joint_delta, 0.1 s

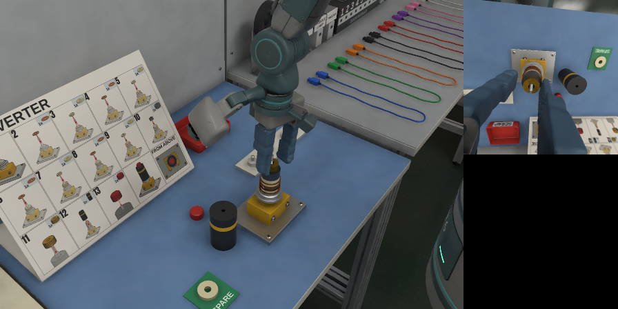R joints 7 40 118 10 21 16, 508 -45 147, 3 6 -100, 53 84 7, 42. Torso joints 337. Base. Camera 334 632 748, 26 -73 -64, -94 -34 1

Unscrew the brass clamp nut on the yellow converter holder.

R501498505479477806500 B500500500
